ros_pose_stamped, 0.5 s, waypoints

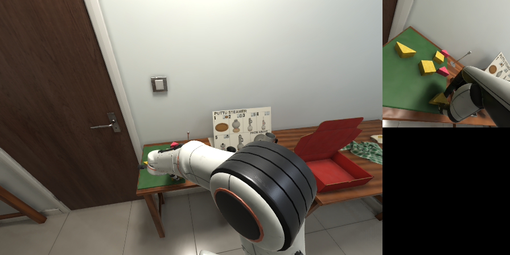R 468 373 842, 1 -18 -98, 100 6 0, 5, tips 22 47 176, 22 85 178, 9 62 97, -14 57 86, -30 58 77. Camera 25 181 1522, 78 21 -59, 26 -97 0
pose: {position: {x: 0.4680, y: 0.3730, z: 0.8421}, orientation: {x: 0.683, y: 0.725, z: -0.061, w: 0.064}}
gripper: {position: 0.0053}
thumb: {thumb_x: 0.0217, thumb_y: 0.0471, thumb_z: 0.1765}
index: {index_x: 0.0223, index_y: 0.0853, index_z: 0.1777}
middle: {middle_x: 0.0093, middle_y: 0.0620, middle_z: 0.0968}
ring: {ring_x: -0.0137, ring_y: 0.0572, ring_z: 0.0856}
little: {little_x: -0.0300, little_y: 0.0577, little_z: 0.0770}

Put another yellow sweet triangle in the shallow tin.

pose: {position: {x: 0.4691, y: 0.3695, z: 0.8679}, orientation: {x: 0.683, y: 0.725, z: -0.061, w: 0.064}}
gripper: {position: 0.0000}
thumb: {thumb_x: 0.0224, thumb_y: 0.0562, thumb_z: 0.1744}
index: {index_x: 0.0233, index_y: 0.0773, index_z: 0.1757}
middle: {middle_x: 0.0095, middle_y: 0.0632, middle_z: 0.0898}
ring: {ring_x: -0.0148, ring_y: 0.0601, ring_z: 0.0798}
little: {little_x: -0.0304, little_y: 0.0594, little_z: 0.0720}
